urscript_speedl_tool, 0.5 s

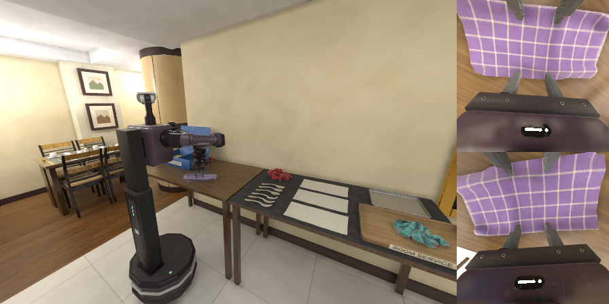R -279 616 1453, 1 99 12, 100 0 -9, 50. L -268 615 1561, -1 99 -12, -100 0 10, 50. Base. Camera 656, -1 26 96, 100 3 0

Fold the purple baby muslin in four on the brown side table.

speedl(in_tool([-0.013, 0.002, 0.041, 0.00, 0.00, 0.00]), a=5) # right
rq_move(138) # right
speedl(in_tool([0.005, 0.001, 0.045, 0.00, 0.00, 0.00]), a=5) # left
rq_move(139) # left
set_base([0.000, 0.000, 0.000])
